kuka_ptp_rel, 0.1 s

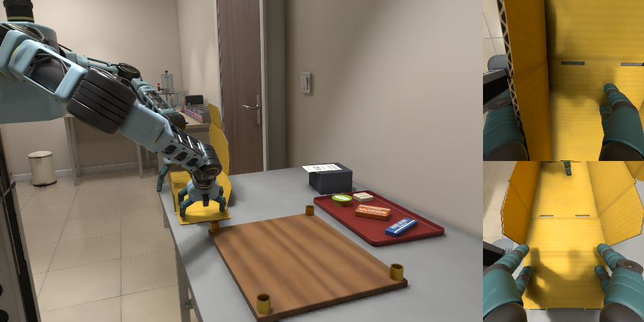R joints 59 54 -96 87 122 -37 10, 455 -150 29, 7 67 -74, 99 -10 0, 98, tips 19 -57 131, 19 57 132, -19 57 131, -19 -57 131. L joints 78 32 -115 92 77 -60 -120, 435 131 15, -1 0 -100, 100 -10 -1, 112, tips 18 66 131, 19 -66 131, -19 -66 131, -19 66 131. Torso joints 767. Base. Camera 236 -1130 401, 32 92 -24, 94 -34 -4

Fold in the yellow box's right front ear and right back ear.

R: PTP_REL {A1 0.00, A2 -0.07, A3 0.03, A4 -0.12, A5 0.04, A6 -0.07, A7 -0.03}
L: PTP_REL {A1 -0.03, A2 -0.04, A3 0.03, A4 -0.12, A5 0.07, A6 -0.02, A7 -0.10}
